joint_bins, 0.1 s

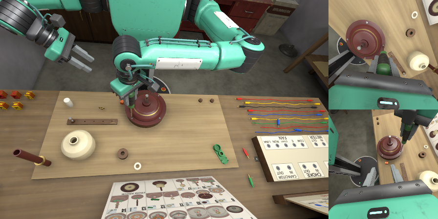R joints 79 76 -63 130 -57 69 -38, 413 -216 260, 0 67 -74, 100 1 1, 44. L joints 99 11 -88 94 98 -92 -52, 529 -63 208, 1 -1 -100, 71 -71 1, 29. Torso joints 575. Base. Camera 848 -26 694, -49 16 -86, 6 99 15

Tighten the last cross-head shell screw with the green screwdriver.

128 128 128 128 128 128 128 103 127 128 129 128 127 127 88 0 128 128 128 128
